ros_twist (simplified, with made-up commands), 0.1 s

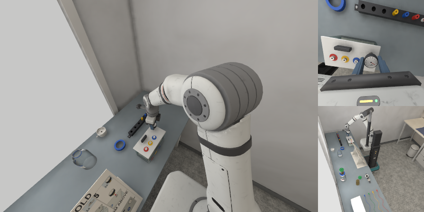R 302 435 170, 1 0 -100, 96 28 1, 39. Base. Head 33 46. Camera -9 193 755, 59 37 -72, 54 -84 0

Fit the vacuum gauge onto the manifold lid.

twist: {linear: {x: -0.005, y: 0.009, z: -0.028}, angular: {x: 0.00, y: 0.00, z: 0.00}}
gripper: {position: 0.037}
cmd_vel: {linear: {x: 0.000, y: 0.000}, angular: {z: 0.00}}
head: {pan: 0.00, tilt: 0.00}
